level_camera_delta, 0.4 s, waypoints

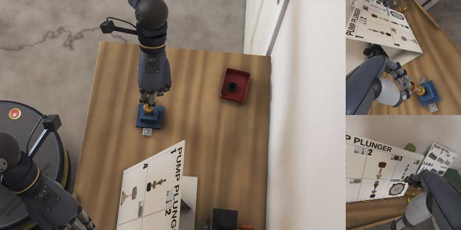R -192 1048 246, 0 100 0, 77 0 -64, 96, tips 15 -12 123, 21 106 124, 4 106 125, -13 107 122, -28 104 102. L -50 1211 586, 0 100 1, -3 -1 100, 13, tips 15 -33 124, 24 -62 125, 6 -60 125, -10 -41 57, -21 -41 52. Base. Camera 1360, 1 92 40, 100 -1 0

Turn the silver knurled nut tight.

R500500500 L501500499500595500487t500488496i499507498m500506497r499499499l500500500 B500500500
